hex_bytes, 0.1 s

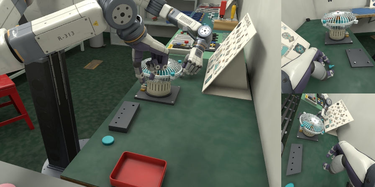R 19 268 586, 0 100 0, 75 0 66, 10, tips 15 29 124, 15 64 125, 7 43 74, -10 40 66, -21 39 60. L 195 445 1017, -52 85 1, 3 0 100, 14, tips 16 -26 125, 15 -67 125, 6 -43 74, -10 -40 66, -22 -39 60. Base. Camera 459, 0 48 88, 100 0 0

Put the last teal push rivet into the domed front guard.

800800800800800800E3F800800800800800800800800800800800800800800800800800800800800800F1D800800800800800800800800800800800800800800800800800800
